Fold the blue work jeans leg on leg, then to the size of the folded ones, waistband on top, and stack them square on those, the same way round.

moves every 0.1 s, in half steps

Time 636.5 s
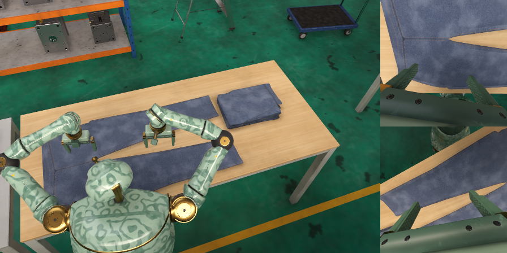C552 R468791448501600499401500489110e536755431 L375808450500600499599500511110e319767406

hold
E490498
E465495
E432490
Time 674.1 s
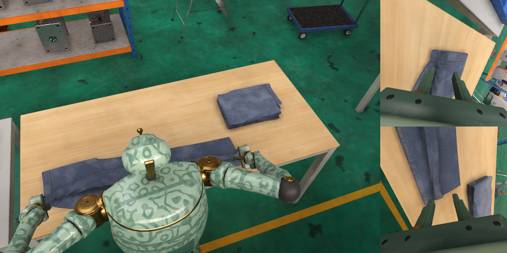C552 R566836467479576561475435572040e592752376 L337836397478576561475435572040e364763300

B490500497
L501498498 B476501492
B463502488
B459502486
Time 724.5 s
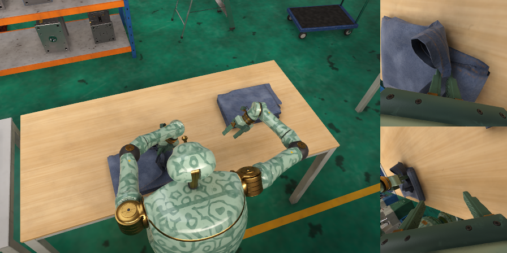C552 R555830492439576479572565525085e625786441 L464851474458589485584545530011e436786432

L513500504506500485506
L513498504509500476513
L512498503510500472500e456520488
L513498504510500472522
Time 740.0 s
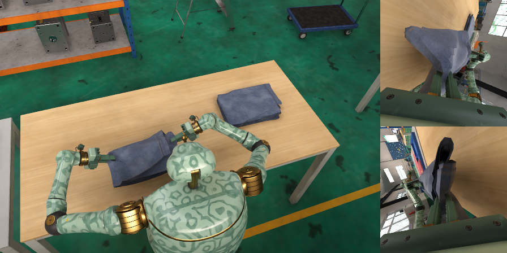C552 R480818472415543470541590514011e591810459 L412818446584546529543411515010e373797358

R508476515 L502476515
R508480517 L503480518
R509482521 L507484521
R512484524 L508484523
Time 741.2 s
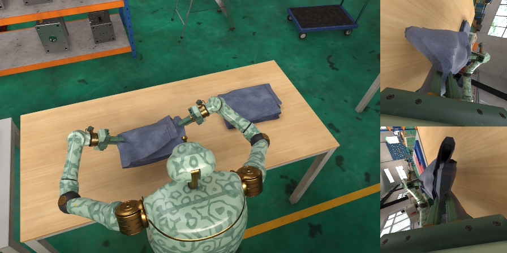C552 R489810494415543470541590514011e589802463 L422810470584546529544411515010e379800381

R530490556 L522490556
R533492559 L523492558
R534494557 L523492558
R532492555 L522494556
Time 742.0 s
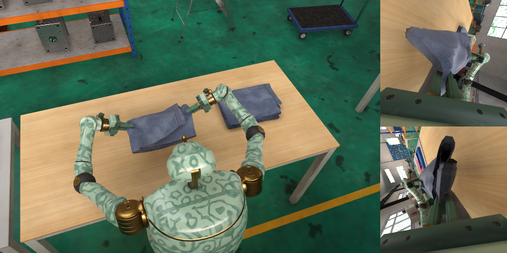C552 R498809513415543470541590514011e582795468 L431810490584546529544411515010e390798402

R506496500
L495496496
hold
B500498500
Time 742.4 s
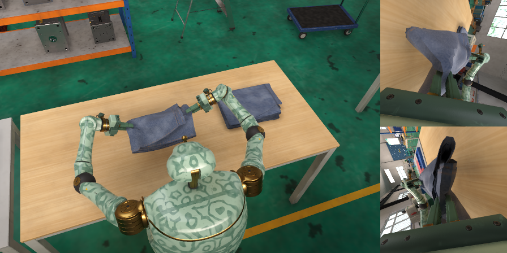C552 R498809514415543470541590514011e582795468 L431810490584546529544411515010e390798402

B502494500
L497494497500500500500 B504488500
B505481500
B507474500
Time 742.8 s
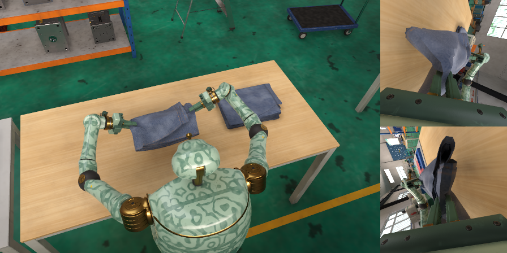C552 R504809517415543470541590514011e587795471 L436810493584546529543411515010e395798405

B509468500
B510462500
B512456500
B513450500
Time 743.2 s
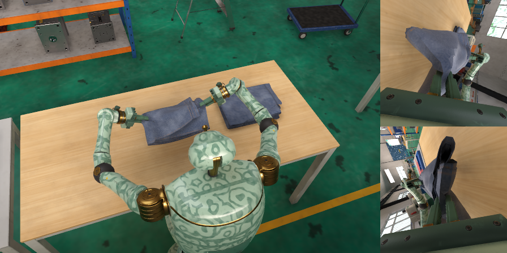C552 R517809526415543470541590514011e601795481 L449810502584546529543411515010e409798415

B514446500
B516442500
B517439500
B518436501
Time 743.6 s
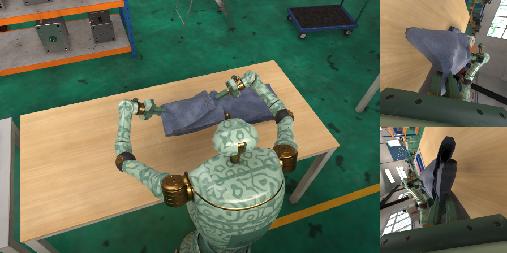C552 R539809541415543470541590514011e623794496 L471810517584546529543411515010e431798430

B518434501
B518432500
B518432500
B519431500
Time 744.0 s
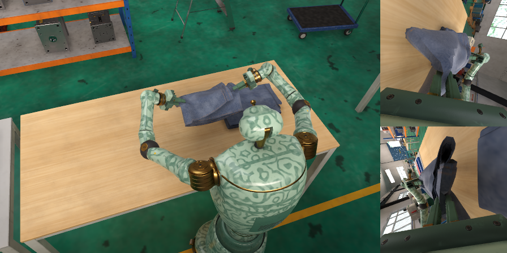C552 R567809560415543470541590514011e648794513 L500810536584546529544411515010e456798447

B519432500
B518433500
B517435500
B517439500
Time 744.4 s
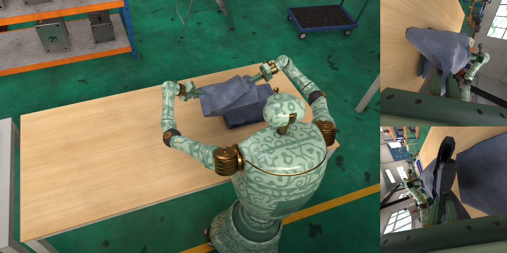C552 R593809577415543470541590514011e674795530 L525810553584546529544411515010e481798464

B516442500
B514447500
B513451500
B512456500
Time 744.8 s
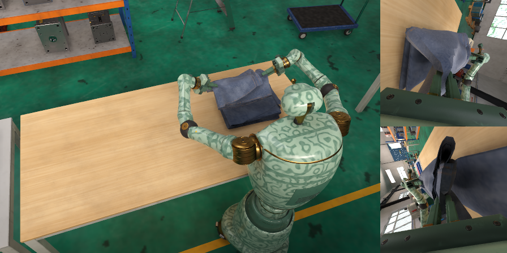C552 R612809591415543470541590514011e694795544 L545810567584546529544411515010e502798478

B511461500
B509467500
B507474500
B505481500
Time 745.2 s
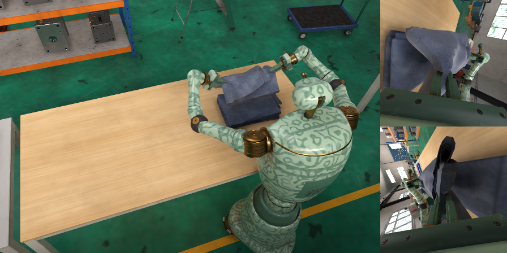C552 R624810599415543470541590514011e707795553 L556810575584546529544411515010e515798487

B503488500
B502494500
hold
hold
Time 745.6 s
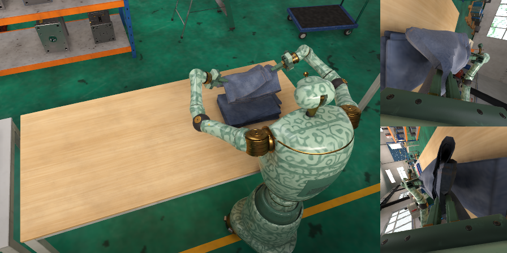C552 R626810600415543470541590514011e710794555 L558810576584546529544411515010e518798489

hold
hold
hold
hold
R501498498 L501498498
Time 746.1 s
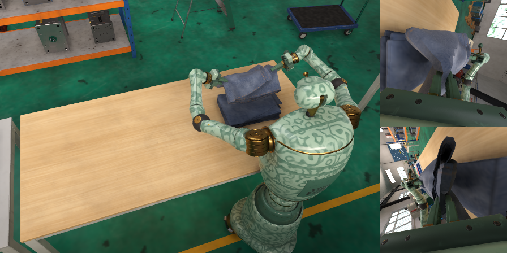C552 R626809600415543470541590514011e710795555 L558810576584546529543411515010e518798489

hold
hold
hold
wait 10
L499496498
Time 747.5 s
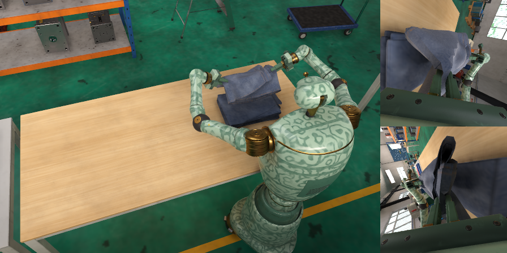C552 R625810600415543470541590514011e709795555 L558810576584546529544411516010e518798489

R503502503498500499500 L498502501499500498500
R502510509496500499500 L496510507497502497500
R501518513492502498500 L496518513495502496500
R500524515491502495500 L496522513491500495500
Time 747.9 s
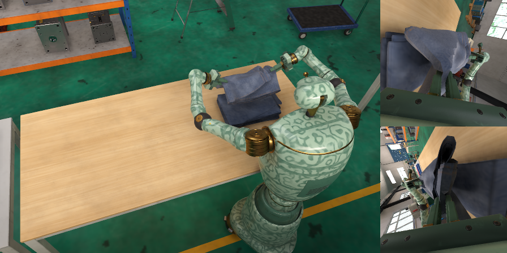C552 R625813602415543469542590511011e707795556 L558813578585545527542411518010e520798492

R502526513491502495500 L497522512491500495500
R504524509491502495500 L496522507491502495500
R505524505491502495500 L497524503491502495500e527506522
R503526503491502495500 L500524500491500495500e526512520
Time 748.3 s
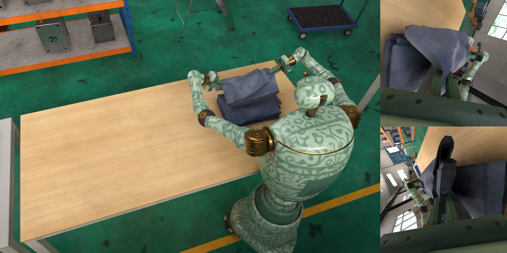C552 R625819604416543467545589504011e702795557 L557819581587544523539411523010e526799497

R505524497490502497500 L501524496491500495500e518512511
R507522491492500498500 L501522490495500496500e508516502
R510520486494500500500 L502522484495500496500
R509518482494500500500 L504518478
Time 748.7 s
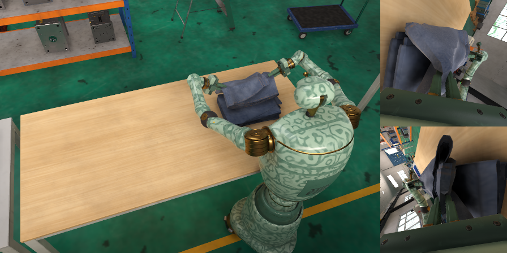C552 R626825603417543465546589499011e701797556 L558825579588542521536411528010e528803497

R510518478 L505518476497500497500
R511518476496500501500 L505518476497500497500
R513518477 L507516475497500497500
R513516477 L507516475
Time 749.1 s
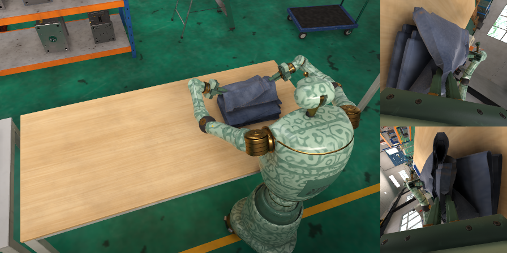C552 R627830599416541464545589497011e706802554 L560830575589541520535411530010e526808492

R511514476498500501500 L505516474501500498500
R511516474 L506514473
R511516474 L506514473
R511512474 L508512473
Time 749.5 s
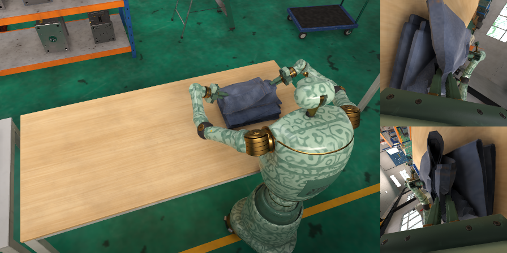C552 R629834594416540464545589496011e711805551 L562833570589540520534411530010e524813486

R510510478 L507510477501500498500
R509506482499500502500 L503508482
L501504488
hold
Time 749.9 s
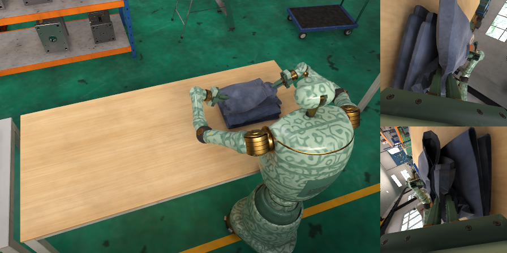C552 R630835590415539464543590496011e715808548 L563835567590539521533410529010e523815483

R503500497
hold
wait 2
R502496499 L497498497498500499500
R501492504496500499500 L495492503496500499500
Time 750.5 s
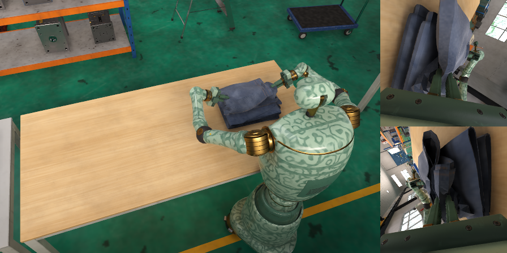C552 R630835590415539464543590496011e715808548 L563835567590539521532410529010e523815483

R499488510494500500500 L493486509497500497500
R497482518491502502500 L491482516495498495500
R495476524489502503500 L490478520492498491500
R495474524489502503500 L490474522493498490500
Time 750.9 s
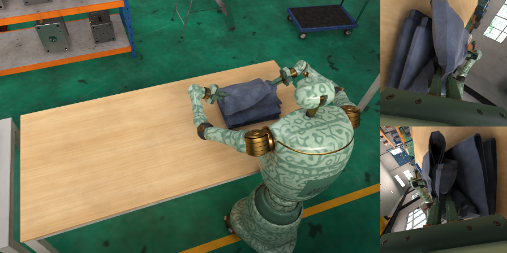C552 R629832594414536463542590490011e710805551 L561832570591536520528410533010e525812488

R495474524488502505500 L488474521493498490500
R496474520484504504500 L489474518491496489500e519488528
R498474516482504503500 L490474514489496487500e521492527
R500474515480504505500 L492476512486496484500e520490524
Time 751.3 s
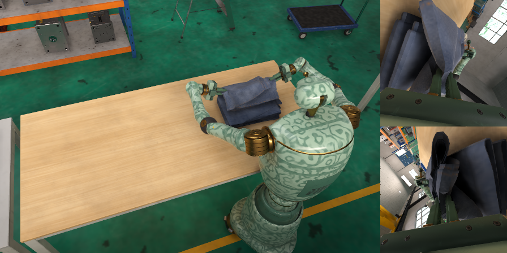C552 R627827599413529461539590480011e704803554 L559827574594529519520410540010e529809494

R500474515478504504500 L490474512485494485500e518486524
R502476513478504504500 L491478510485494485500e517486521
R504478509478504504500 L492478506485496485500e515486519
R504484507479504502500 L493482502483496485500e512490516
